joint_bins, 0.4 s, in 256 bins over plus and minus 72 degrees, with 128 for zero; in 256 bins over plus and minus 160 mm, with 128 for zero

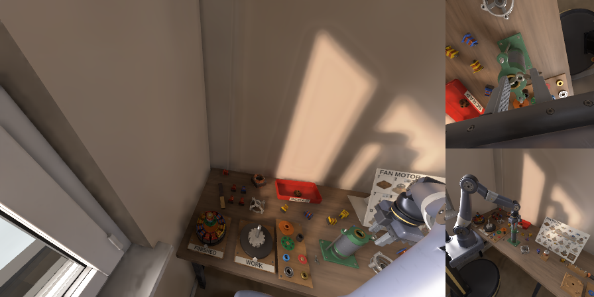R joints 36 25 89 0 66 -126, 403 -248 232, 0 1 -100, -100 0 0, 33. Torso joints 523. Base. Camera 24 179 764, 77 24 -59, 30 -95 0

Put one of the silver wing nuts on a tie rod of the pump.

129 136 118 128 130 127 1 128 128 128 128
